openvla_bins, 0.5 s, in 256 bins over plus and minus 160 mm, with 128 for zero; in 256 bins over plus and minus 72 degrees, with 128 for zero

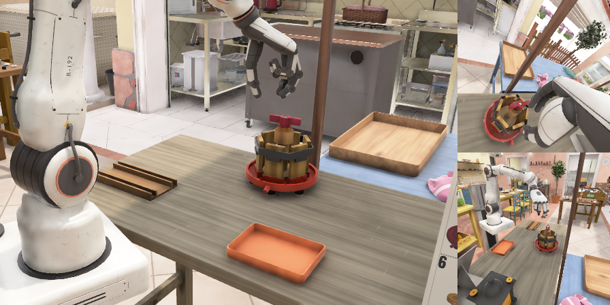R 107 -163 1224, -2 93 37, 95 -9 29, 46, tips 21 33 176, 33 100 178, 9 100 178, -14 57 94, -30 55 84. Base. Camera 589, 2 -93 -37

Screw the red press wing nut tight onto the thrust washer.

done
